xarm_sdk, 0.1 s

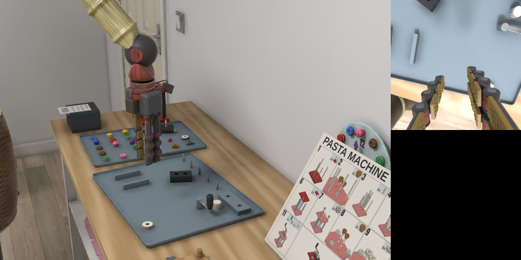R 436 -422 159, 1 1 -100, 15 -99 -1, 37. Base. Camera -209 -1566 745, 54 76 -37, 81 -58 -1
arm.set_servo_cartesian([436.4, -422.4, 159.0, -179.5, -0.6, 8.5])
arm.set_gripper_position(235)
base.move(0.0, 0.0, 0.0)

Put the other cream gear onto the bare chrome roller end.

arm.set_servo_cartesian([409.1, -465.2, 138.2, -180.3, -0.1, 4.0])
base.move(0.1, 0.0, 0.0)
